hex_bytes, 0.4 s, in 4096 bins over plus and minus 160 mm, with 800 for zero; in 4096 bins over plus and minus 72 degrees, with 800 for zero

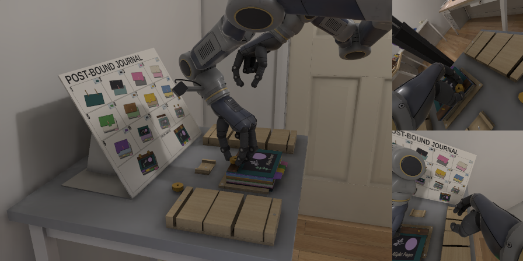R 131 223 983, -18 94 -28, -82 1 58, 26, tips 15 27 124, 23 67 125, 6 68 126, -10 40 66, -21 39 60. L 81 356 789, 1 100 0, -79 1 61, 18, tips 14 -29 124, 24 -60 126, 6 -62 126, -10 -43 56, -22 -41 51. Base. Camera 414, -1 34 94, 100 3 0

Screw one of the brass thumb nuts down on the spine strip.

7F78027FE800800800BB48008008008008008008008008008008008008008008008008008027F88024CABB980889581681176C81F80279281880080C800800800800800800800
